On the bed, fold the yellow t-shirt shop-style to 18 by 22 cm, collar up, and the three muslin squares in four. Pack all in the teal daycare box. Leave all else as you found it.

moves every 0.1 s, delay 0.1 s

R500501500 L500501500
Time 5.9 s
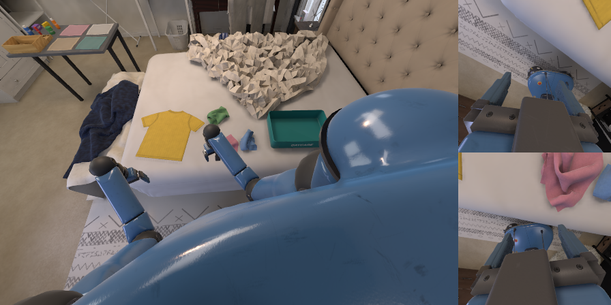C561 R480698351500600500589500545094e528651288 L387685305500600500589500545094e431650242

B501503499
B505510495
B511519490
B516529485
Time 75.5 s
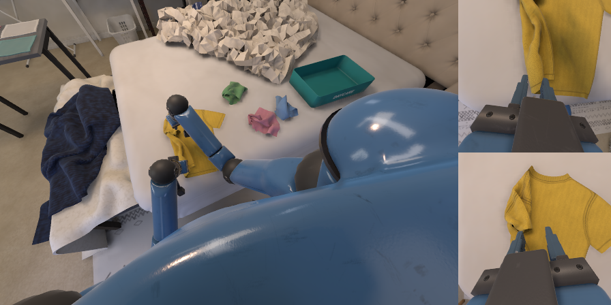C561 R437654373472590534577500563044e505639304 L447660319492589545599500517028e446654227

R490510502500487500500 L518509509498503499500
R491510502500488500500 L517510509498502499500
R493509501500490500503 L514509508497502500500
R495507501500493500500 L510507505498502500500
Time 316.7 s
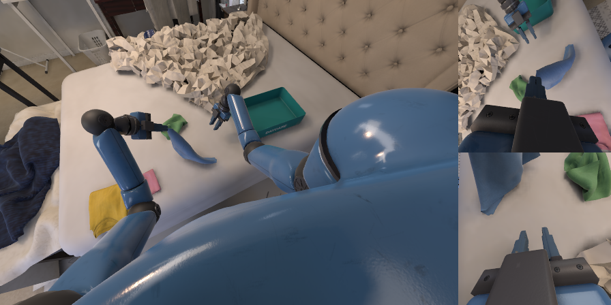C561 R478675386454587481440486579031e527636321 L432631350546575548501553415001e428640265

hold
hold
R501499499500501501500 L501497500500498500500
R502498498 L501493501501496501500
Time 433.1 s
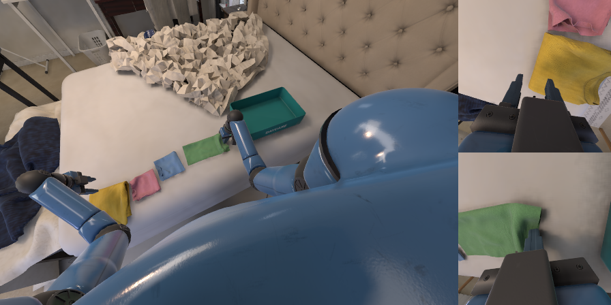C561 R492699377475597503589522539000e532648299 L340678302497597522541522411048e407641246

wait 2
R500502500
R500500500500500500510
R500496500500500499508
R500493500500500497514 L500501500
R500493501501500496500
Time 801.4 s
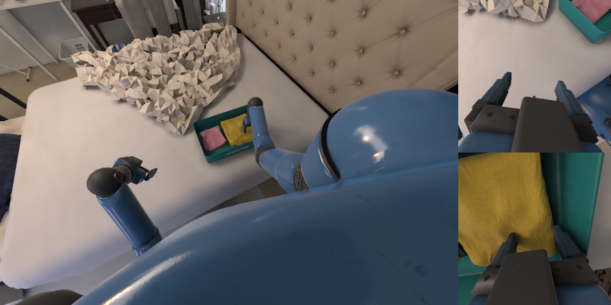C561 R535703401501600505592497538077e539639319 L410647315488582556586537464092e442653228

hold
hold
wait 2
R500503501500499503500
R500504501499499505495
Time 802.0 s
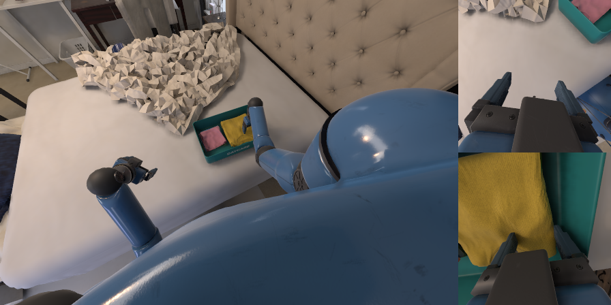C561 R534703401500600505592497539077e539639318 L410647315488582556586537464092e442653228

R500504500498500505500
R499504500498500504490
R498503500499500503490
R497502500500500502496
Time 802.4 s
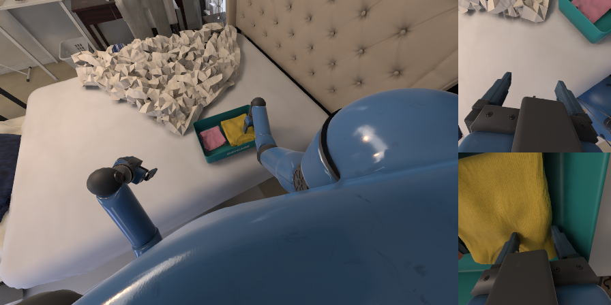C561 R534704401493600503592505539067e540638320 L410647315488582556586537464092e442653228

R498501499
R498501499500500501495
R497502499
R498502499499500501496
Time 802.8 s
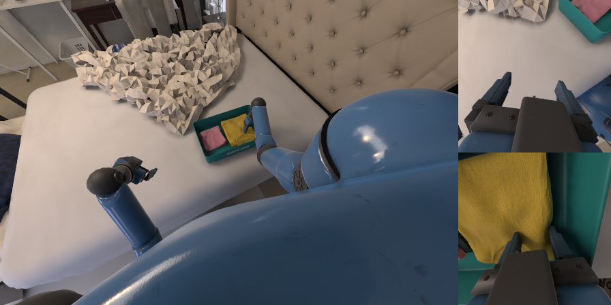C561 R533704401491600503592507539059e540639320 L410647315488582556586537464092e442653228

R498502499
R498501499
hold
hold
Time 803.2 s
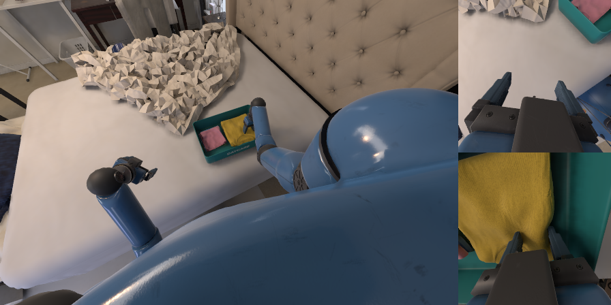C561 R532704400490600502592508539055e540638320 L410647315488582556586537464092e442653228

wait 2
R498502500500499500494
R497502500499499500490
R497501499
R497501499
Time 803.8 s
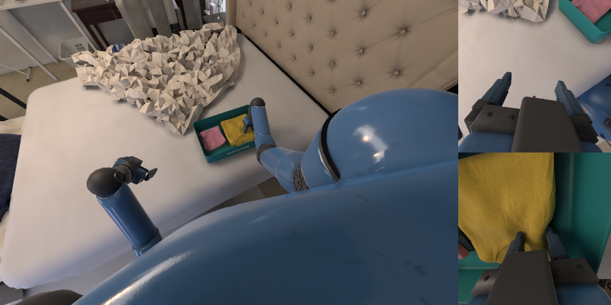C561 R531704400490600501591508540045e540638320 L410647315488582556586537464092e442653228

hold
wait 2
R500501500500500500508
R502501501
R503502501500500500515
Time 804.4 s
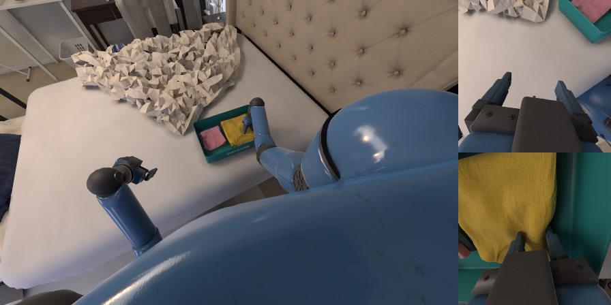C561 R531704400490600501591508540045e540638320 L410647315488582556586537464092e442653228

R504502502501500499500
R504501502501500499506
R504501502501501499500
R503501502
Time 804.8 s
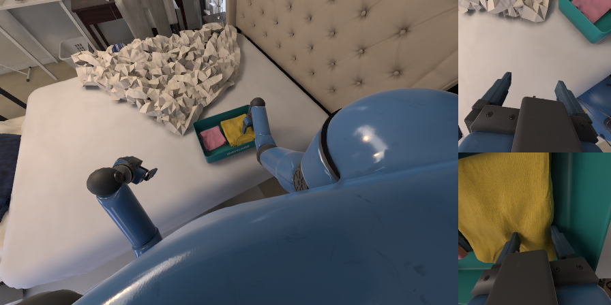C561 R532704400491600502591507540066e540638320 L410647315488582556586537464092e442653227

R502501501500500499500
hold
hold
hold
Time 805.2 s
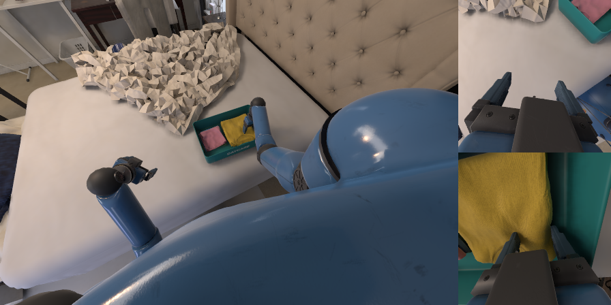C561 R533704401492600502592506540066e540638320 L410647315488582556586537464092e442653227

hold
R501500500501500499503
R501499501501500498508
R502497501501500498500
R502494501501500497500
R502493501501501497500
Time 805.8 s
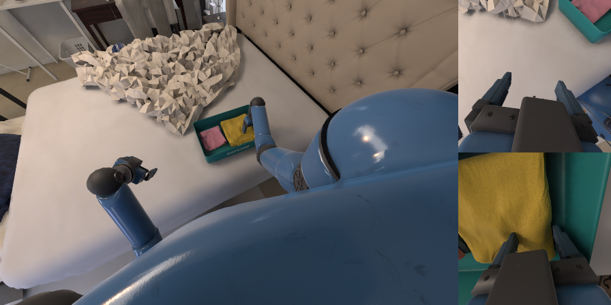C561 R534703401494600504592504540074e540639319 L410647315488582556586537464092e442653228

R501492501501501497500
R500491501501500498500
R500492501501500498500
R500492501501500498500
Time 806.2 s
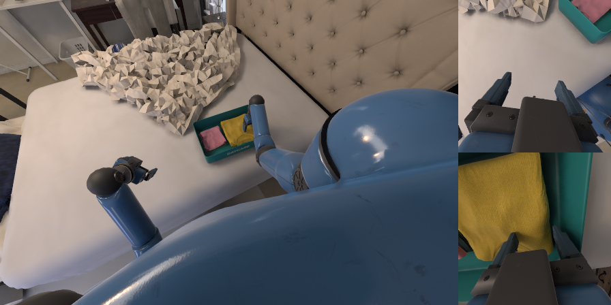C561 R534699401499600505592499539074e539639319 L410647315488582556586537464092e442653228

R499493501
R499495501
R500497501
hold
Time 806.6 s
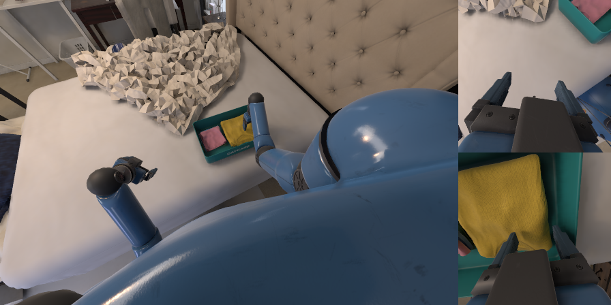C561 R534696402500600506592497539074e539639318 L410647315488582556586537464092e442653228

hold
R500501500
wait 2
R498501503
R497501506500500499503
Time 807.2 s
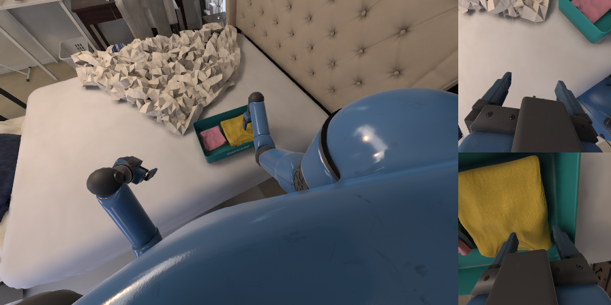C561 R534695402500600506592497539074e539639319 L410647315488582556586537464092e442653228

R495501511
R494502515
R493503517500500499500
R492503517
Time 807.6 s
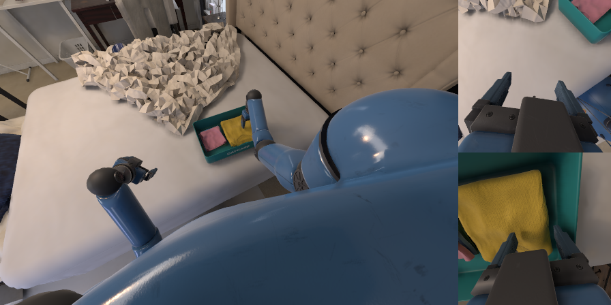C561 R532696407501600506592496539077e538636323 L410647315488582556586537464092e442653228

R493503515
R495503513501500500500
R496504510
R497505506
